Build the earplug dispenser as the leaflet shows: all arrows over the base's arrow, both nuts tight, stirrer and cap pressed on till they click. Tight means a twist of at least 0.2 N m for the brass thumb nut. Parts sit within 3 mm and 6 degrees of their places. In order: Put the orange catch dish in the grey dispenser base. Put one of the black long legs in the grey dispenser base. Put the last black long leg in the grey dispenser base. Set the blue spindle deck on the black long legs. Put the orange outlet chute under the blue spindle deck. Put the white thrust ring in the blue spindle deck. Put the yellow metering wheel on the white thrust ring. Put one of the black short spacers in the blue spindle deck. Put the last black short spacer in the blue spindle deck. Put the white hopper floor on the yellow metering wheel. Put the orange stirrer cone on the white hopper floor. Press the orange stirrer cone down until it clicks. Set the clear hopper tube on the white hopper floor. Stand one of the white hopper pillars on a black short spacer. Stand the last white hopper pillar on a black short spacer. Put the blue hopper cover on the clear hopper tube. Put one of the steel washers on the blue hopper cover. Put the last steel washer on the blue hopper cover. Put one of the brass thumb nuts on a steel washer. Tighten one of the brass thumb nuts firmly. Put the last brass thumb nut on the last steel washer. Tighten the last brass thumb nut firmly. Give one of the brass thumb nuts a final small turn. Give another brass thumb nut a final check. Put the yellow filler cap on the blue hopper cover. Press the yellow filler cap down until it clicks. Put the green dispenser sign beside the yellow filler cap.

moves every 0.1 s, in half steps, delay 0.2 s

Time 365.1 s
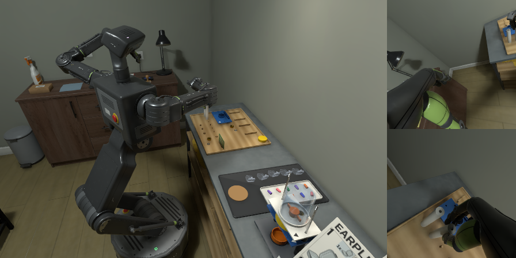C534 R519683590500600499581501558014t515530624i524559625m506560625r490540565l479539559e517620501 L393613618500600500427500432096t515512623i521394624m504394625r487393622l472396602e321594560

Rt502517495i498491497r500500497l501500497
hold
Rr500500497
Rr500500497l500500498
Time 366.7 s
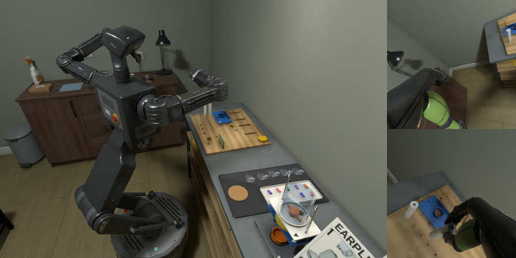C534 R525663570501600500585500553013t515532624i524559625m506560625r490542556l478542551e532608482 L394613617500600500427500432096t515512623i521394624m504394625r487393622l472396602e321594560

R528466397498510500500e533478415
R530466397498510502500e528482409
R529468395498510502500e522486409
R529466395498510500500e517484403
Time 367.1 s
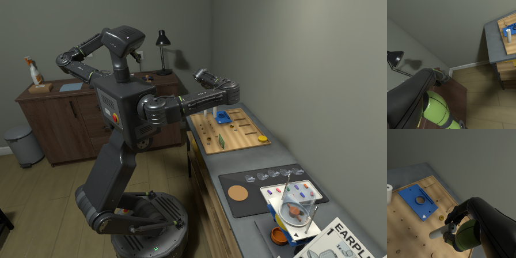C534 R531656548501600499588500547012t515532624i524559625m506560625r490543556l478542551e539603462 L393613618500600500427500432096t515512623i521394624m504394625r487393622l472396602e321594560

R530466397500510500500
R529468395498510500500
R529466395498510500500
R529466395500510500500
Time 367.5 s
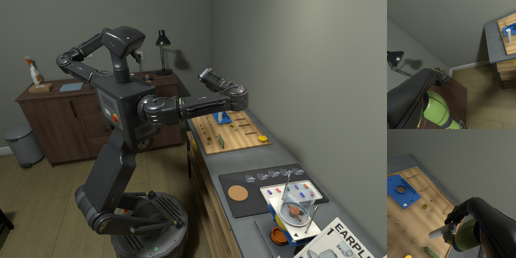C534 R537649526500600500592500540012t515532624i524559625m506560625r490543556l478542551e542601441 L393613617500600500427500432096t515512623i521394624m504394625r487393622l472396602e321594560

R530466397500508500500
R530468397498510500500e476500395
R530468397498510502500
R530466397498510502500
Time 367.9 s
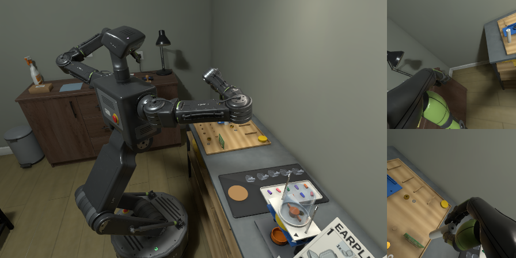C534 R543642504500600500594500534012t515532624i524559625m506560625r490543556l478542551e538601418 L393613617500600500427500432096t515512623i521394624m504394625r487393622l472396602e321594560

R530466399498510500500
R530468399500510500500
R530468397500510500500
R530466397498510500500
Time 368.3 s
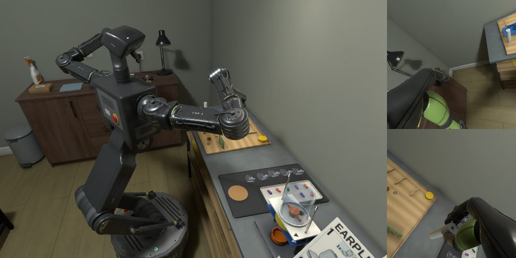C534 R550634479499600500597501526012t515532624i524559625m506560625r490543556l478542551e529605398 L393613617500600500427500432096t515512623i521394624m504394625r487393622l472396602e321594560

R530466399498510500500
R530468401500508500500
R530468399500510500500
R532468398498510500500
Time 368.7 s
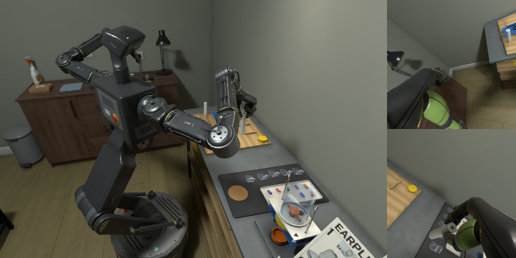C534 R556628460499600499598501519012t515532624i524559625m506560625r490543556l478542551e517611384 L393612617500600500427500432096t515512623i521394624m504394625r487393622l472396602e321594560

R532468398498510500500e465528474
R530468399500510500500
R530466399500510500500
R530468401498510500500
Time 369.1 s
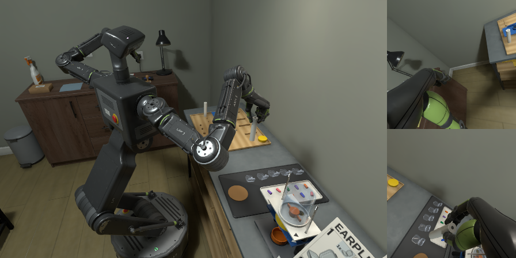C534 R562621438499600500599501512012t515532624i524559625m506560625r490543556l478542551e509617378 L393612617500600500427500432096t515512623i521394624m504394625r487393622l472396602e321594560

R530468401498510498500
R530468401498510498500
R530466401498510500500e502504502
R530466401498510500500
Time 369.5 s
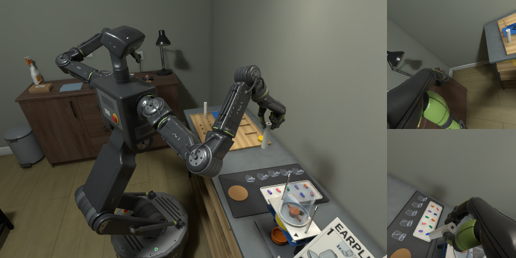C534 R569613413499600499600501504012t515532624i524559625m506560625r490543556l478542551e505618376 L393612617500600500427500432096t515512623i521394624m504394625r487393622l472396602e321594560

R531468403500510500500
R531468403498510500500
R532466400498510498500
R532464400498510498500
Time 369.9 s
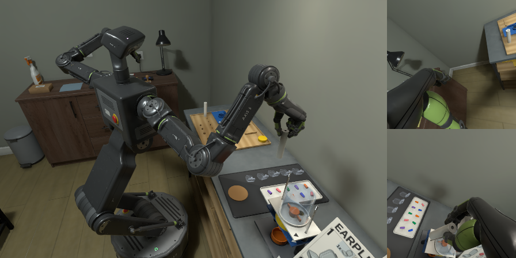C534 R575607393498600500600502498012t515532624i524559625m506560625r490543556l478542551e508617377 L393612617500600500427500432096t515512623i521394624m504394625r487393622l472396602e321594560

R532466400498510498500
R532472400498510498500
R531482405498510498500
R529508417498508500500
